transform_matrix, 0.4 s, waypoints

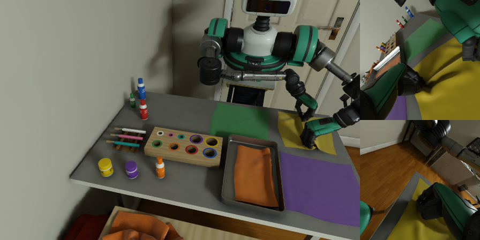R 303 250 16, 1 1 -100, -7 100 1, 0, tips 18 47 120, 20 58 126, 4 46 125, -13 47 122, -28 49 109. L 481 255 16, 0 -1 -100, -6 100 -1, 0, tips 14 -52 122, 23 -55 127, 3 -53 126, -13 -47 122, -28 -49 110. Base. Camera 1253 -58 630, -76 -22 -61, -28 96 1
right matrix: -0.998 -0.070 0.005 0.303 -0.070 0.998 0.009 0.250 -0.006 0.009 -1.000 0.016; gripper: 0.000; thumb: 0.018 0.047 0.120; index: 0.020 0.058 0.126; middle: 0.004 0.046 0.125; ring: -0.013 0.047 0.122; little: -0.028 0.049 0.109
left matrix: -0.998 -0.057 0.003 0.481 -0.057 0.998 -0.007 0.255 -0.003 -0.007 -1.000 0.016; gripper: 0.000; thumb: 0.014 -0.052 0.122; index: 0.023 -0.055 0.127; middle: 0.003 -0.053 0.126; ring: -0.013 -0.047 0.122; little: -0.028 -0.049 0.110
base: 0.000 0.000 0.000

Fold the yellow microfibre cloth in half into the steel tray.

right matrix: -0.998 -0.070 0.005 0.304 -0.070 0.998 0.009 0.250 -0.006 0.008 -1.000 0.028; thumb: 0.018 0.058 0.115; index: 0.020 0.042 0.120; middle: 0.005 0.040 0.122; ring: -0.013 0.048 0.122
left matrix: -0.998 -0.057 0.002 0.480 -0.057 0.998 -0.005 0.256 -0.001 -0.005 -1.000 0.028; thumb: 0.018 -0.071 0.111; index: 0.019 -0.034 0.118; middle: 0.005 -0.044 0.121; little: -0.028 -0.050 0.110
